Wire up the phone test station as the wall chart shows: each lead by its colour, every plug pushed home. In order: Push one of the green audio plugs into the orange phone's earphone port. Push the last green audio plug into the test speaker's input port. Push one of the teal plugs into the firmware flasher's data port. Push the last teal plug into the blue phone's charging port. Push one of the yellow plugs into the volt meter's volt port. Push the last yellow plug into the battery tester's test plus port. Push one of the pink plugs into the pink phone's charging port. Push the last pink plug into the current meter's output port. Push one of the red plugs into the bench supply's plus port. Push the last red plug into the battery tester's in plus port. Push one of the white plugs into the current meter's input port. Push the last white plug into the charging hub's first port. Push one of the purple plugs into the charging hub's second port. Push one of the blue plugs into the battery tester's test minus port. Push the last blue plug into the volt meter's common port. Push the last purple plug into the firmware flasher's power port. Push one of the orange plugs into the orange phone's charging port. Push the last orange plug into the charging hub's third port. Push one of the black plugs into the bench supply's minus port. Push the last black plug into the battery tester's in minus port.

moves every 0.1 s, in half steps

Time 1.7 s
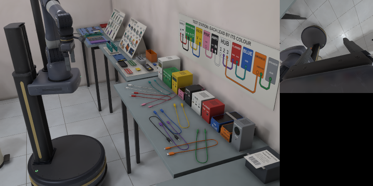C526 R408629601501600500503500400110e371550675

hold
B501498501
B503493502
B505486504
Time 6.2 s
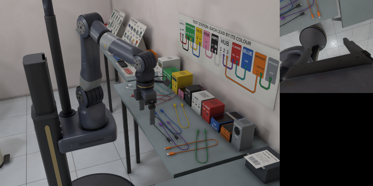C526 R504650500501600501532500405110e447569560

R498538501e498542501
R498542501e500542500
R500540500e500540500
R500540500e500540500
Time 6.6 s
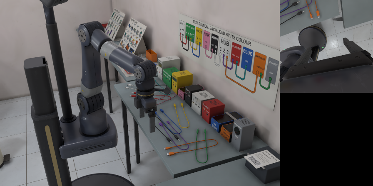C526 R504659500501600501532500405110e447578560

R500532500e498540501
R500520500e497534502
hold
hold
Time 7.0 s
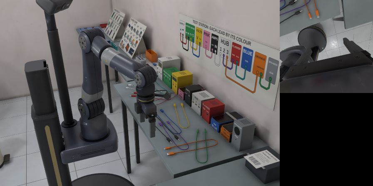C526 R504663500501600501532500405110e446584560

hold
hold
hold
R512502512
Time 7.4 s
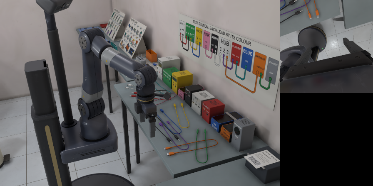C526 R504663500501600501532500405110e446584560

R528502523
R549502538
R565504554501498497485
R572510562504490488500
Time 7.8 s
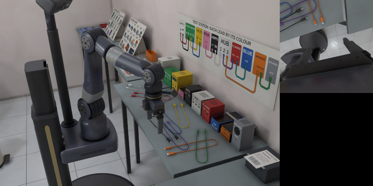C526 R514664509501600501533500405108e449585561

R570514558510482478471
R566516556513476471500
R565516554514474468471
R564514553515474470500
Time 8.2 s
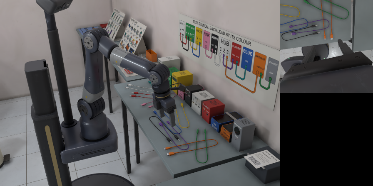C526 R528667521519598510547500412072e451585562

R562514554518474471472
R565516554520474472500
R564518553518476475479
R561524547515482482500
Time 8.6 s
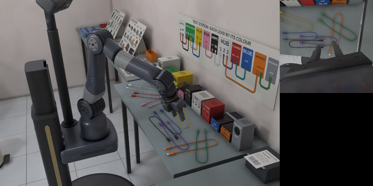C526 R542671533533590528563500422036e456586560

R554528540511490487494
R536526525
R519522512501498497500
R508512505
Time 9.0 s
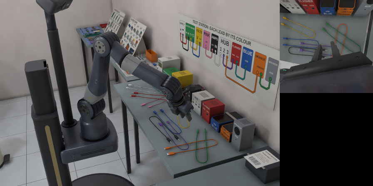C526 R551676539537587533567500426030e463589558

hold
hold
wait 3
R499498498
hold
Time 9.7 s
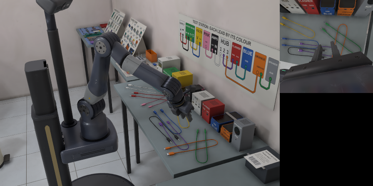C526 R551677539537587533567500426030e463589558

hold
hold
R512506509
R527514519
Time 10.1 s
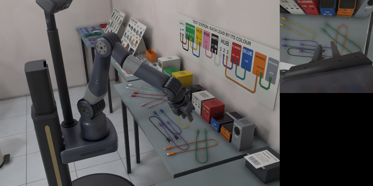C526 R553678540537587533567500426030e464589557

R546524531500492500500
R560532538498482501496
R562532537497466502500
R555526533496450505494
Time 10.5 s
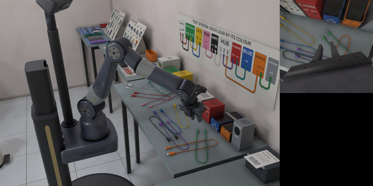C526 R565684548529588538580500440023e476595556

R548524530493442504500
R545526529493442504497
R543530528494452501500
R538534524496468500500
